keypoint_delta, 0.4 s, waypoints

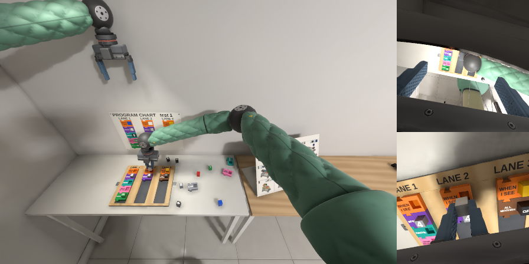R -298 690 502, -10 99 -9, 100 10 0, 19. L -342 183 605, 0 100 0, 100 0 0, 110. Camera 758, 0 63 77, 100 0 0

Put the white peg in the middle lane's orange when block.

R500514501518501498480497498 L499500500
